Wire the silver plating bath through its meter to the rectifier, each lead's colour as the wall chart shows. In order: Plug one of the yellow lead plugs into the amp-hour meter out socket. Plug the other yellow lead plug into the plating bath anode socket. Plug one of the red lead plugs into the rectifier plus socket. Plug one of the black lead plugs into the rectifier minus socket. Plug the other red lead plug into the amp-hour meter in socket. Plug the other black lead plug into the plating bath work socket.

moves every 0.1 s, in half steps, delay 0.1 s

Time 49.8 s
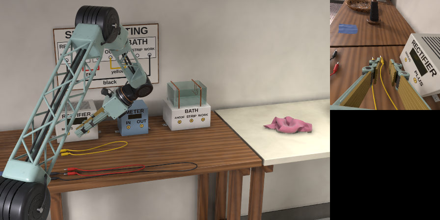C521 R408712744422563501498497600026e442581660

R489526511497466492500
R487528510497466490500
R483534508499474492500
R477538507500486496500
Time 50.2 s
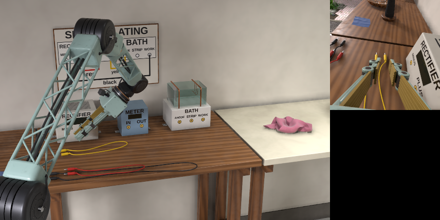C521 R406718746429567480472499596026e437593670

R480536502
R484526500500500500500
R492512499
hold
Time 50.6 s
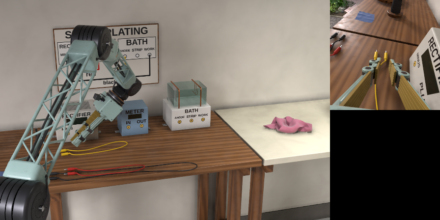C521 R402725747431568475466500594026e434599675

hold
hold
R481502492500502500500
R464504484500504500500
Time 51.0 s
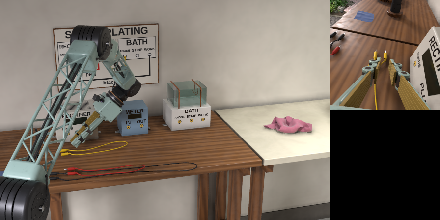C521 R401725747431568475466500594026e434599675

R453510481500504500500
R458514485502504500500
R469518490
R481516492
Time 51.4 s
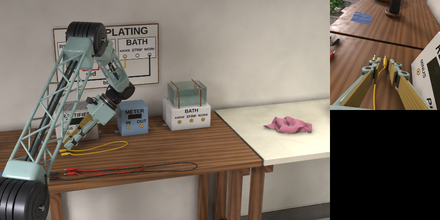C521 R393727744430568477469500595026e430595674

R494514499
R498508498498500500474
hold
R498500498500500500500
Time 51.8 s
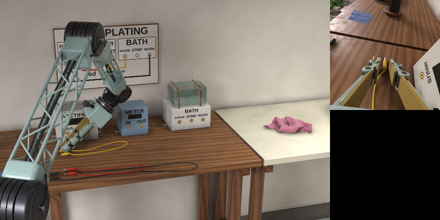C521 R390730742430568477469500595026e429596674

hold
hold
hold
hold
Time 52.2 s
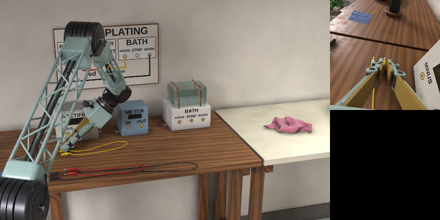C521 R390730742430568478469500595011e429595674

hold
R510482501
R520462502500504500500
R541452503500518500500
R553458506500532500500
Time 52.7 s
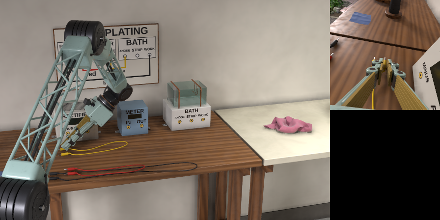C521 R392726742430568478470500595011e430593673

R565466506500538502500
R570474510500540500500
R572482512500540500500
R572484512502540498500
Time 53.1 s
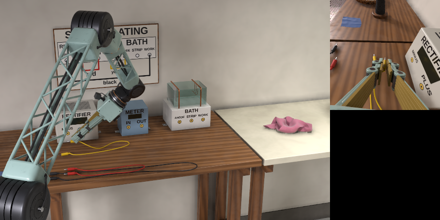C521 R407719744426568499499500600011e441582661

R572486514502540498500
R574486513500538498500
R574492515500538498500
R572494516500540498500
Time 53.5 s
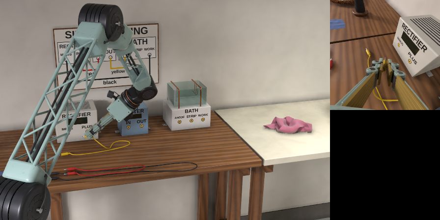C521 R420716747428568518524500597011e447577654

R572494516500540498500
R573496518502540498500
R573498520502540498500
R573496520500540498500
